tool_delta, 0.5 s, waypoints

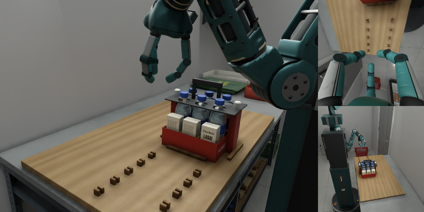R 2 111 546, -15 97 18, 39 22 -89, 34, tips 0 -25 152, 22 13 152, -22 13 153. Base. Camera 434, 1 32 95, 100 -3 0

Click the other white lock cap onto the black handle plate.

done
